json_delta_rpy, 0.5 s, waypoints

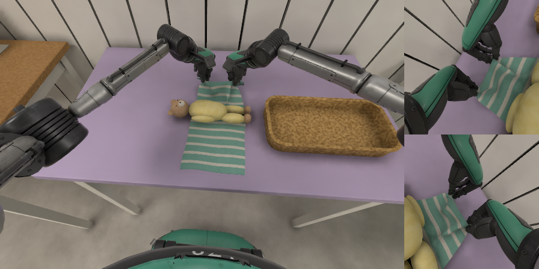R 647 -53 52, 8 -1 -100, 86 50 6, 0, tips 14 37 125, 22 49 125, 4 49 126, -12 47 122, -28 49 110. L 655 49 51, 7 1 -100, -83 56 -5, 0, tips 14 -40 126, 23 -51 126, 4 -51 127, -13 -47 121, -28 -49 109. Base. Camera 130 7 499, 54 6 -84, 9 -100 -1

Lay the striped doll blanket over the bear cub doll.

{"right": {"position": {"x": -89.8, "y": 4.2, "z": 47.2}, "rotation": {"roll": -0.1, "pitch": -14.8, "yaw": 0.2}, "thumb": {"thumb_x": 2.4, "thumb_y": 18.3, "thumb_z": -6.6}, "index": {"index_x": -1.9, "index_y": -9.7, "index_z": -4.2}, "middle": {"middle_x": -0.1, "middle_y": -6.0, "middle_z": -3.0}, "ring": {"ring_x": 0.0, "ring_y": -0.1, "ring_z": 0.0}, "little": {"little_x": 0.1, "little_y": 0.0, "little_z": 0.0}}, "left": {"position": {"x": -83.0, "y": 1.6, "z": 49.5}, "rotation": {"roll": -1.0, "pitch": -13.2, "yaw": -0.3}, "thumb": {"thumb_x": 2.4, "thumb_y": -21.3, "thumb_z": -7.3}, "index": {"index_x": -2.5, "index_y": 10.5, "index_z": -3.9}, "middle": {"middle_x": 0.0, "middle_y": 7.3, "middle_z": -3.6}, "ring": {"ring_x": 0.0, "ring_y": 0.1, "ring_z": 0.0}, "little": {"little_x": 0.3, "little_y": -0.4, "little_z": -0.2}}, "base": {"forward": -0.1, "left": 0.1, "turn_left": 0.0}}
